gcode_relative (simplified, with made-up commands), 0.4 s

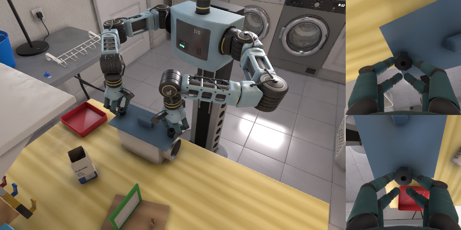R 533 -28 154, 2 -8 -100, 98 21 0, 29, tips 19 -22 131, 19 23 132, -19 13 129, -19 -15 130. L 449 224 153, -9 1 -100, -10 -99 0, 27, tips 18 22 131, 19 -22 131, -19 -9 127, -19 8 127. Base. Camera 840 606 756, -51 -51 -69, -71 71 -1

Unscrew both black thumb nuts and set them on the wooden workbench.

T1 G91 G1 X5.2 Y3.1 Z-0.1 A0.0 B0.1 C19.8 S13.3
T1 M100 (thumb) 0.0 3.2 -1.8
T1 M100 (index) 0.0 -5.2 -2.4
T1 M100 (middle) 0.0 -5.2 -1.8
T1 M100 (ring) 0.0 5.6 -2.2
T2 G91 G1 X1.2 Y-5.8 Z0.4 A0.0 B0.0 C19.8 S12.7
T2 M100 (thumb) 0.7 2.9 0.8
T2 M100 (index) 0.0 -3.4 1.2
T2 M100 (middle) 0.0 -2.6 1.2
T2 M100 (ring) 0.0 2.7 1.4
